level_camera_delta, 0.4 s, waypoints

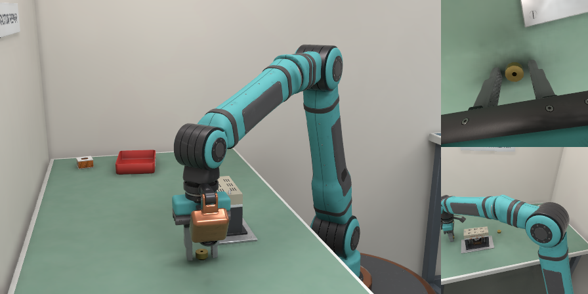R -40 484 983, 0 100 0, 98 0 22, 41. Camera 1359, 0 26 97, 100 0 0

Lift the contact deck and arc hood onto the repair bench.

R509369531
